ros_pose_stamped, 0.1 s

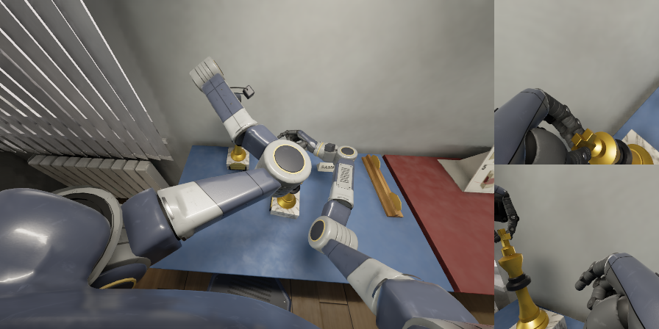R 611 5 959, -17 85 -50, 84 39 38, 39, tips 15 9 124, 15 84 125, 7 43 74, -10 40 66, -21 39 60. L 602 209 1062, -1 0 -100, -100 6 1, 6, tips 16 -36 124, 20 -59 125, 6 -55 123, -10 -40 60, -21 -40 54. Base. Head 16 53. Camera 105 20 1474, 57 16 -81, 27 -96 0
right_pose: {position: {x: 0.6108, y: 0.0050, z: 0.9593}, orientation: {x: -0.384, y: -0.775, z: -0.397, w: 0.307}}
right_gripper: {position: 0.0394}
right_thumb: {thumb_x: 0.0150, thumb_y: 0.0094, thumb_z: 0.1245}
right_index: {index_x: 0.0154, index_y: 0.0842, index_z: 0.1254}
right_middle: {middle_x: 0.0066, middle_y: 0.0433, middle_z: 0.0743}
right_ring: {ring_x: -0.0100, ring_y: 0.0405, ring_z: 0.0658}
right_little: {little_x: -0.0211, little_y: 0.0389, little_z: 0.0595}
left_pose: {position: {x: 0.6024, y: 0.2093, z: 1.0618}, orientation: {x: 0.686, y: -0.727, z: -0.003, w: 0.002}}
left_gripper: {position: 0.0057}
left_thumb: {thumb_x: 0.0162, thumb_y: -0.0363, thumb_z: 0.1236}
left_index: {index_x: 0.0199, index_y: -0.0594, index_z: 0.1252}
left_middle: {middle_x: 0.0058, middle_y: -0.0546, middle_z: 0.1230}
left_ring: {ring_x: -0.0098, ring_y: -0.0402, ring_z: 0.0596}
left_little: {little_x: -0.0210, little_y: -0.0397, little_z: 0.0543}
base: {forward: 0.0000, left: 0.0000, turn_left: 0.000}
head: {pan: 0.271, tilt: 0.934}

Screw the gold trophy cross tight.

right_pose: {position: {x: 0.6113, y: 0.0053, z: 0.9589}, orientation: {x: -0.384, y: -0.775, z: -0.397, w: 0.308}}
right_gripper: {position: 0.0392}
right_thumb: {thumb_x: 0.0151, thumb_y: 0.0091, thumb_z: 0.1245}
right_index: {index_x: 0.0154, index_y: 0.0844, index_z: 0.1254}
right_middle: {middle_x: 0.0066, middle_y: 0.0433, middle_z: 0.0744}
right_little: {little_x: -0.0208, little_y: 0.0390, little_z: 0.0589}
left_pose: {position: {x: 0.6055, y: 0.2072, z: 1.0619}, orientation: {x: 0.489, y: -0.872, z: -0.002, w: 0.003}}
left_gripper: {position: 0.0000}
left_thumb: {thumb_x: 0.0156, thumb_y: -0.0588, thumb_z: 0.1141}
left_index: {index_x: 0.0212, index_y: -0.0438, index_z: 0.1192}
left_middle: {middle_x: 0.0053, middle_y: -0.0477, middle_z: 0.1196}
left_ring: {ring_x: -0.0099, ring_y: -0.0414, ring_z: 0.0569}
left_little: {little_x: -0.0210, little_y: -0.0402, little_z: 0.0523}
base: {forward: 0.0001, left: -0.0001, turn_left: -0.001}
